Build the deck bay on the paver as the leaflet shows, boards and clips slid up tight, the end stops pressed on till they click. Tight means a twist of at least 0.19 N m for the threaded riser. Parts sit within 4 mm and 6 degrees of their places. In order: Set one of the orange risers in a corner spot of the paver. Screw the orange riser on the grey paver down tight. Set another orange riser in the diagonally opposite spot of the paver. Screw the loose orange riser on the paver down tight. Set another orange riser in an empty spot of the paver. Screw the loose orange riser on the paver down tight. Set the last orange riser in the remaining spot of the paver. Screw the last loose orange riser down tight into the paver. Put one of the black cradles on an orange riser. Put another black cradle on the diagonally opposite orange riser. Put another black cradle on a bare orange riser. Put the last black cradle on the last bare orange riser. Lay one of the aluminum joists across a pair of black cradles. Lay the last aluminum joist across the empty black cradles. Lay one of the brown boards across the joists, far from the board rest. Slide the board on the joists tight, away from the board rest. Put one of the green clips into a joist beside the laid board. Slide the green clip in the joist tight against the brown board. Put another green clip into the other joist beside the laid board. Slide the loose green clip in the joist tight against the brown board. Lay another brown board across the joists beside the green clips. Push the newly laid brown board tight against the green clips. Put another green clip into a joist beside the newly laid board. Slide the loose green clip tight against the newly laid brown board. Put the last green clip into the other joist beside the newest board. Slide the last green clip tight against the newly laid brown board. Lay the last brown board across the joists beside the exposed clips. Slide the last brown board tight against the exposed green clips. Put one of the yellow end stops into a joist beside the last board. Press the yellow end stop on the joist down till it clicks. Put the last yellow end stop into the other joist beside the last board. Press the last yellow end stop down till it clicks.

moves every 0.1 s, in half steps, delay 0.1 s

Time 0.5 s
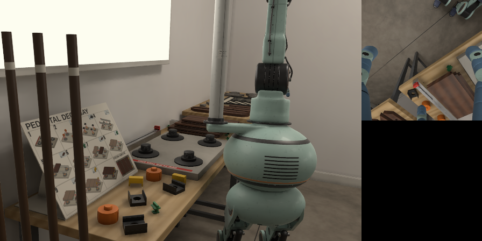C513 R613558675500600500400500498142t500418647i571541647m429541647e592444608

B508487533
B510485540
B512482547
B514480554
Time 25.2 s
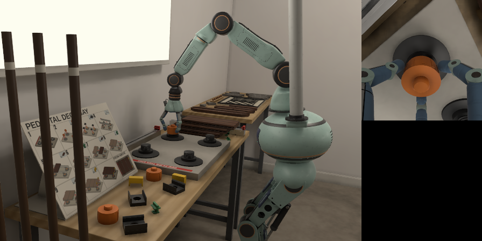C513 R490608670500600500600500504067t500458647i535521647m464520647e543476660

Rm499501500
R500500500500486500500
R500500500500460500500
R500500500500432500500
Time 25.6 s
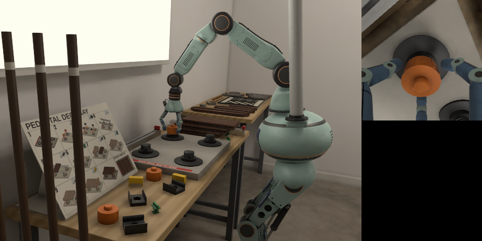C513 R490608670500600500598500518069t500457647i537521647m463521647e543476660

R500500500500410500500
R500500500500398500500
R500500500500392500500
R500500500500390500500
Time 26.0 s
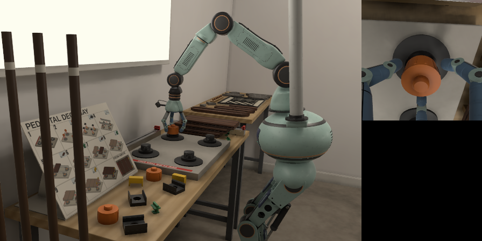C513 R490608670500600500559500581069t500457647i537521647m463521647e543476660

R500500500500390500500
R500500500500390500500
R500500500500390500500
R500500500500390500500
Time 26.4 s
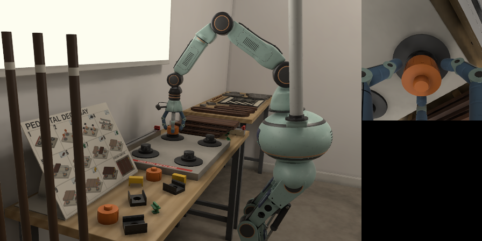C513 R490608670500600500480500598069t500457647i537521647m463521647e543476660

R500500500500390500500
R500500500499390502500
R500500500499392502500
R500500500502390501500
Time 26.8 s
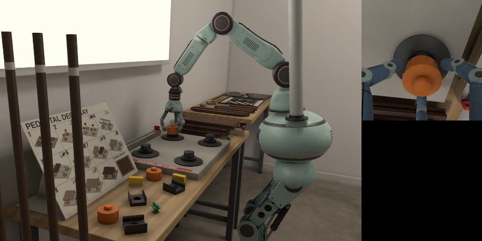C513 R490608670500600500414500552069t500457647i537521647m463521647e543476660

R500500500502388501500
R500500500500388500500
R500500500500392500500
R500500500500392500500
